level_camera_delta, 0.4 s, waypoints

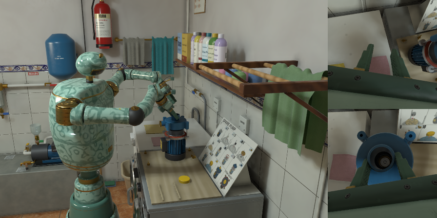R 61 519 1602, 56 79 24, 42 -1 -91, 51. L 67 499 1864, 59 79 -16, -26 0 -97, 37. Base. Camera 797, 0 28 96, 100 0 0

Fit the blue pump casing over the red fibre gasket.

R499524499500500500490 L499500500 B500500500
